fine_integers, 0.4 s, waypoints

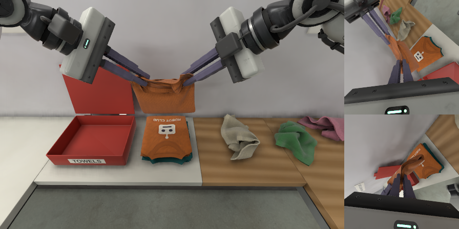R 520 -41 1066, 40 62 -68, -63 -35 -69, 11. L 519 78 1066, 41 -61 -68, -63 35 -70, 9. Base. Head 0 40. Camera 154 0 1249, 76 0 -64, 0 -100 0
52025,-4074,106613,-20776,10272,-1208,1055,51906,7798,106594,-12447,24886,-12094,867,0,0,0,-6,7010

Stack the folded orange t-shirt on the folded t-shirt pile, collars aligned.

59245,-3488,98675,-20700,10121,-1544,682,59261,8572,98775,-12100,24756,-12177,452,-6,-1,-1,-21,7006
